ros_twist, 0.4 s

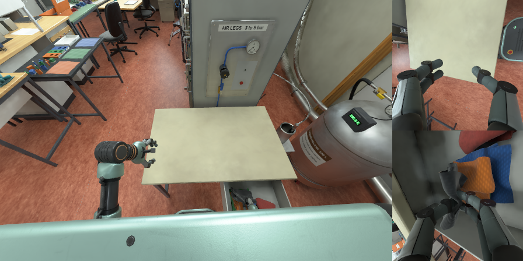R 210 -299 710, 57 -6 -82, -81 9 -57, 0, tips 0 -8 146, 12 5 147, -12 4 147. L 416 189 999, 40 -26 -88, -91 0 -41, 55, tips 0 36 145, 12 -35 146, -12 -36 146. Base. Head -3 55. Camera 123 -4 1591, 57 -3 -82, -5 -100 0

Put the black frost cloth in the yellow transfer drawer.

right_twist: {linear: {x: -0.055, y: 0.005, z: -0.039}, angular: {x: 0.00, y: 0.00, z: 0.00}}
right_gripper: {position: 0.000}
right_thumb: {thumb_x: 0.000, thumb_y: 0.000, thumb_z: 0.000}
right_index: {index_x: 0.000, index_y: 0.000, index_z: 0.000}
right_middle: {middle_x: 0.000, middle_y: 0.000, middle_z: 0.000}
left_twist: {linear: {x: 0.000, y: 0.000, z: 0.000}, angular: {x: 0.00, y: 0.00, z: 0.00}}
left_gripper: {position: 0.055}
left_thumb: {thumb_x: 0.000, thumb_y: 0.000, thumb_z: 0.000}
left_index: {index_x: 0.000, index_y: 0.000, index_z: 0.000}
left_middle: {middle_x: 0.000, middle_y: 0.000, middle_z: 0.000}
cmd_vel: {linear: {x: 0.000, y: 0.000}, angular: {z: 0.000}}
head: {pan: 0.00, tilt: 0.00}
